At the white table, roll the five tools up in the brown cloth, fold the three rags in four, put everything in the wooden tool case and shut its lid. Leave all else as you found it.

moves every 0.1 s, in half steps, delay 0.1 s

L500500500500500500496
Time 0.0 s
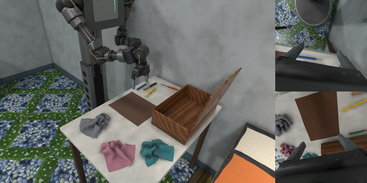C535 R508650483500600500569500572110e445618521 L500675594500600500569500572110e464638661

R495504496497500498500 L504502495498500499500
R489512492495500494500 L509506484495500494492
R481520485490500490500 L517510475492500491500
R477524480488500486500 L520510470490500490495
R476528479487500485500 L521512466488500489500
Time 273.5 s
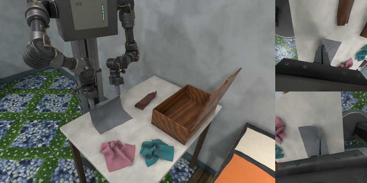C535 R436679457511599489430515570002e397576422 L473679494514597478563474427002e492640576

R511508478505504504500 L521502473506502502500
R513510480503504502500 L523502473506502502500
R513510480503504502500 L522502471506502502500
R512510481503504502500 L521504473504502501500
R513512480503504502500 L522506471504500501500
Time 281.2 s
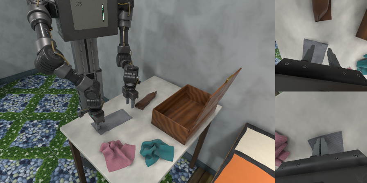C535 R446700435499600500438499578002e403586429 L493683472500600500563500422043e478637546

R502512494
R504510495
R504508498
R504504498
hold
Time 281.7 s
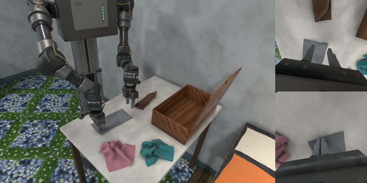C535 R446702434499600500438499578002e403589430 L493683472500600500563500422043e478637546

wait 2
R500502500
R500504500500500500510
R502504497
R505502494500500500514
R506500492
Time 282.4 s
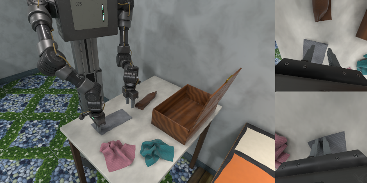C535 R447703433499600500438499578017e404589431 L493683472500600500563500422043e478637546

R506502492500500500505
R505502494
R504502495500500500505
R504502495
R504502495500500500505
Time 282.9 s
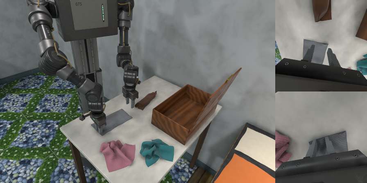C535 R448703432499600500437499578028e405589431 L493683472500600500563500422043e478637546

R505502494
hold
R501502496
hold
hold
R501492498 L498500499500508500503
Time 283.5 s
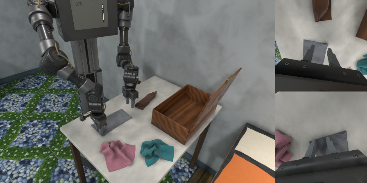C535 R449703431499600501438499578032e406589432 L493683472500600500563500422043e478637546

R500484500 L495500496500516500500
R500474500 L494502495500520500500
R498472499 L494502495500522500504
R500470500 L492502497500526500500
R500472503 L492500497500528500500
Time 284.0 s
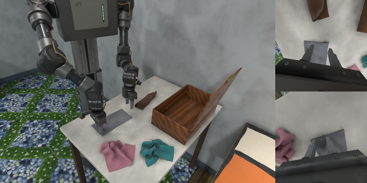C535 R449698430499600500438499578033e405586430 L492684471500600500551500414047e478636545

R501472498 L492500497500528500500
R502472494500500500503 L494500495500530500500
R506474492500498500500 L492502494500532500500e503500502
R507474488500496500500 L492502494500532500503e505500504
R511474486500496500500 L492504497500532500500
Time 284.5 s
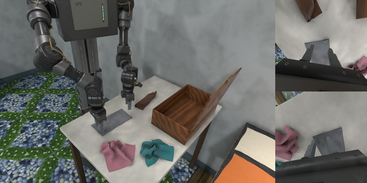C535 R449691429500600500437500578036e403582427 L490684470500600500528500404047e478636544

R513474483500496500500 L492502497500534500505
R516474479500494500500 L491502496500534500500
R515474474500492500500 L489502494500534500500e502500501
R516474472500492500503 L491502496500534500500
R517474471500494500500 L491502496500536500500
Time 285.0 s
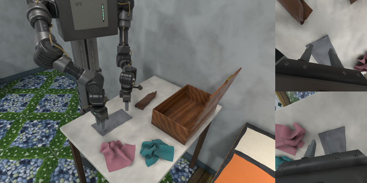C535 R453685424500600500433500574036e405577426 L488685469500600500499500400052e478636544

R519474472498494499500 L491502496499534502500
R519474472498492499504 L491502496499534502503e500500500
R520476470500492500500 L491502496500532500500e503500502
R520476470500492500500 L492502497500530500504e504500501
R519478472500492500500 L494502495500528500500e501500498
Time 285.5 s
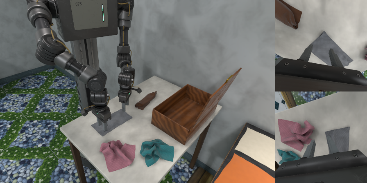C535 R458678417500600500429500570040e409572426 L486685468500600500470500404056e478636544

R517478471500492500500 L494502495500528500500e501500498
R517480471500494500500 L492502497500526500500e501500498
R515482474500494500503 L494500498500526500500e501500498
R514484478500494500500 L494500498500522500500
R515484481498494499500 L495500496500520500504
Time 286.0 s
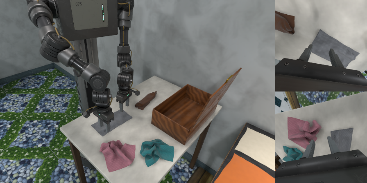C535 R462674410500600500424500566043e413569427 L484686467500600500449500414056e478636543

R512486481 L495502496500518500500
R509488484500496500500 L497500498500516500500
hold
hold
R500500500
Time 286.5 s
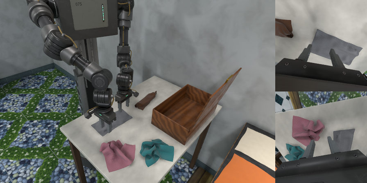C535 R464671407500600500422500563043e417568429 L483686466500600500439500420060e478635542

hold
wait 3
B500500495
B500500481
L498500499 B500500462
R494500498 B500500450
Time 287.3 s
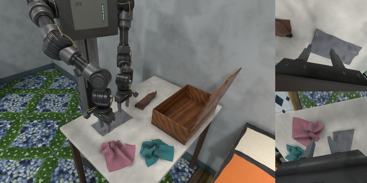C535 R461671406500600500424500565043e414568429 L482686465500600500438500422060e478635541

L492500497 B500500448
L496500499 B500500456
B500500473
hold
R509498504499500502500 L508500503
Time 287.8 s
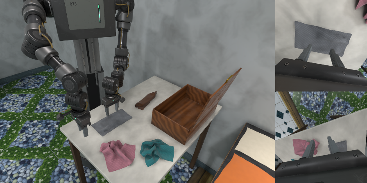C535 R436671400501600500435500576043e394568430 L465686455500600500426501432060e475635531

hold
hold
hold
hold
hold
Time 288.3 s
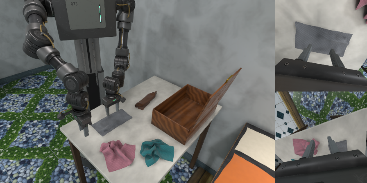C535 R437671400500600499435500576043e394568430 L466686455500600500426500432060e475635531

hold
L500514500
L497526498500498500500
L495538496
L498540496
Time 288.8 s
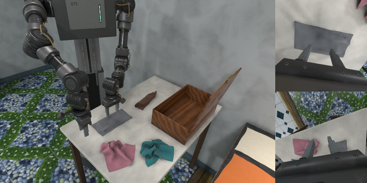C535 R437671400500600499435500576043e394568431 L466688455500600500427500432060e475635531

L498542499500498500500
L498536499
L498530499
L498524499
L500520500
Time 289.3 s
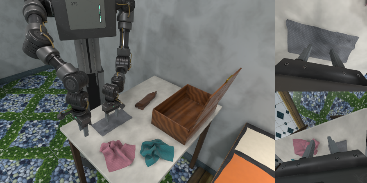C535 R437671400500600499435500576043e394568430 L465698455500600501428500431060e478635530

L500518500
L500516500
L500512500
hold
L500502500
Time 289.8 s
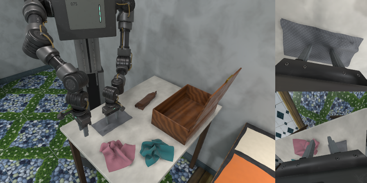C535 R437671400500600499435500576043e394568431 L465702454500600500428500431060e479635529

hold
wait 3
L500504500
L500506500
L500506500
L500506503500500500494
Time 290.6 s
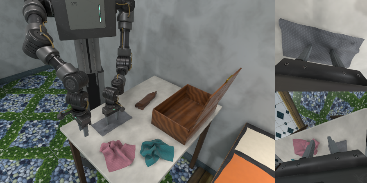C535 R437671400500600499435500576043e394568431 L465703454500600500428500431060e480634528

hold
hold
L500506500500500500500
L500506500500500500495
hold
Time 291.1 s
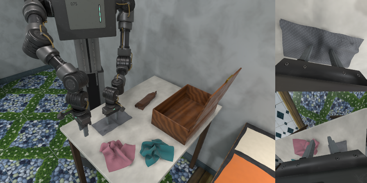C535 R437671400500600499435500576043e394568431 L465703454500600500428500431050e480634529

L500506503
hold
L500506503500500500495
hold
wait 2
L500506503500500500495
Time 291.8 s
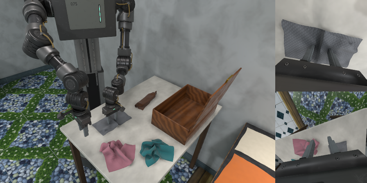C535 R437671400500600499435500576043e394568431 L465703454500600500428500431045e480635529

hold
hold
hold
L499506502502500501495
hold
